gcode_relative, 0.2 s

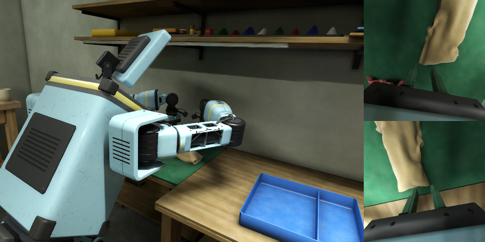R 583 -186 76, -5 5 -100, 100 -3 -5, 32. L 602 29 75, -4 -4 -100, -100 7 4, 34. Base. Camera -428 -712 513, 81 53 -27, 56 -83 5

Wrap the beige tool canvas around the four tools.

T1 G91 G1 X6.2 Y2.8 Z-10.8 A0.3 B1.2 C1.3 S31.5
T2 G91 G1 X6.0 Y0.9 Z-10.2 A-0.3 B0.9 C-0.5 S33.8
